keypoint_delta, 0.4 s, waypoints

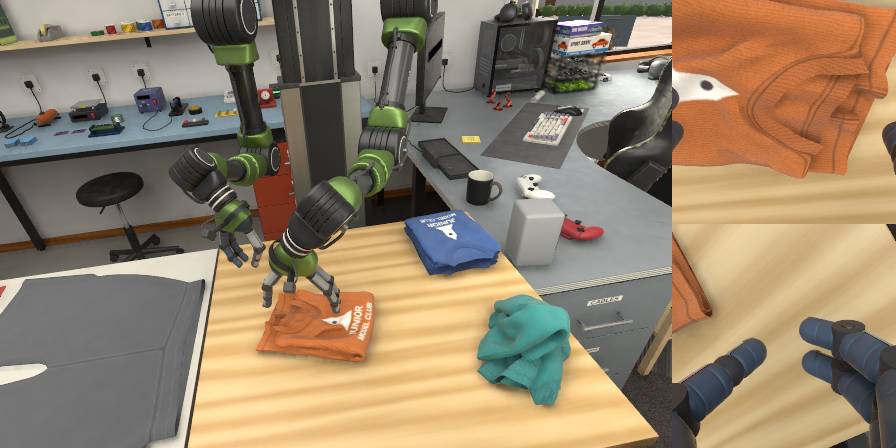R -244 545 705, 8 100 -4, -89 8 44, 21, tips 0 -20 146, 12 18 146, -12 18 147. L -110 554 568, 1 100 5, -100 0 9, 125, tips 0 71 145, 12 -70 147, -12 -71 146. Base. Camera 632, -4 55 84, 100 7 0

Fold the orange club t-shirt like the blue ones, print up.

R500500500496500502504500498t500500500i500500500m500500500 L504497467502498484492498543t500500500i500500499m500500500 B500501500
